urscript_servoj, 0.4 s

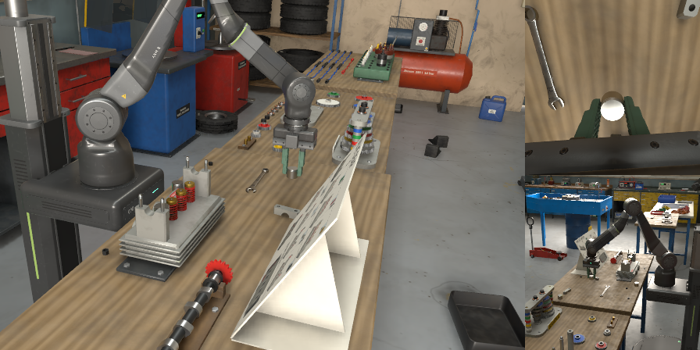R joints -24 42 86 0 52 114, 548 145 896, 1 0 -100, 100 1 1, 31. Torso joints 445. Base. Camera 797 -1052 1400, -25 88 -40, 96 29 5
servoj([-0.4172, 0.7259, 1.5064, -0.0030, 0.9009, 1.9843])
rq_move(184)
set_torso([0.445])
set_base([0.000, 0.000, 0.0000])

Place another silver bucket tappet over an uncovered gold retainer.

servoj([-0.2861, 0.5440, 1.6548, -0.0002, 0.9437, 1.8516])
rq_move(207)
set_base([0.000, 0.000, 0.0001])
